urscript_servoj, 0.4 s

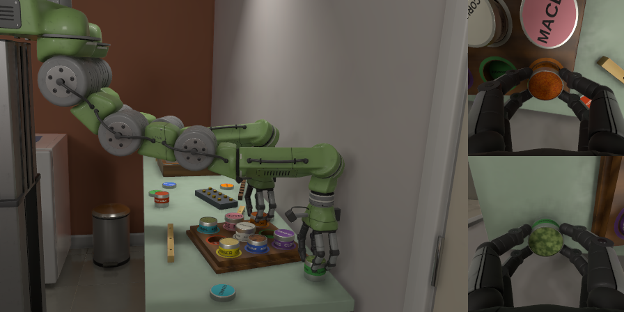R joints 14 48 21 24 143 113 34, 666 -340 44, 0 0 -100, -8 100 0, 39, tips 18 -28 147, 18 27 147, -18 28 147, -18 -28 147. L joints -25 34 36 30 43 -123 -13, 603 -42 60, 0 0 -100, -17 99 0, 36, tips 19 25 147, 18 -27 146, -18 -27 146, -18 26 147. Torso joints 726. Base. Camera 228 -1262 515, 22 95 -21, 97 -22 4
servoj([0.2381, 0.8308, 0.3623, 0.4248, 2.4922, 1.9773, 0.6009]) # right
rq_move(176) # right
set_thumb([0.018, -0.028, 0.147]) # right
set_index([0.018, 0.027, 0.147]) # right
set_middle([-0.018, 0.028, 0.147]) # right
set_ring([-0.018, -0.028, 0.147]) # right
servoj([-0.4322, 0.5918, 0.6301, 0.5151, 0.7439, -2.1515, -0.2228]) # left
rq_move(183) # left
set_thumb([0.019, 0.025, 0.147]) # left
set_index([0.018, -0.027, 0.146]) # left
set_middle([-0.018, -0.027, 0.146]) # left
set_ring([-0.018, 0.026, 0.147]) # left
set_torso([0.726])
set_base([0.000, 0.000, 0.0000])

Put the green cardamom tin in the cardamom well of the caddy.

servoj([0.2381, 0.8361, 0.3564, 0.4226, 2.4941, 1.9736, 0.6026]) # right
rq_move(210) # right
set_thumb([0.018, -0.019, 0.144]) # right
set_index([0.018, 0.014, 0.143]) # right
set_middle([-0.018, 0.015, 0.143]) # right
set_ring([-0.018, -0.014, 0.143]) # right
servoj([-0.4322, 0.5952, 0.6161, 0.5168, 0.7338, -2.1347, -0.2321]) # left
rq_move(212) # left
set_thumb([0.018, 0.016, 0.144]) # left
set_index([0.018, -0.013, 0.143]) # left
set_middle([-0.018, -0.014, 0.143]) # left
set_ring([-0.018, 0.013, 0.143]) # left
